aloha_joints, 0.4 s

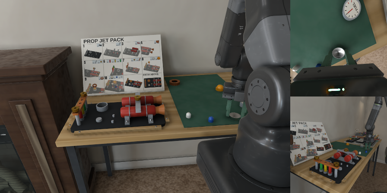R joints 6 41 124 -1 14 25, 340 -95 822, 0 0 -100, -50 -86 0, 40. Torso joints 471. Camera -235 312 1229, 89 -9 -45, -13 -99 -4
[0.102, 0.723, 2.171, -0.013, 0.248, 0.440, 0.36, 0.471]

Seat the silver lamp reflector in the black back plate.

[0.076, 0.655, 2.171, -0.011, 0.316, 0.464, 0.00, 0.471]
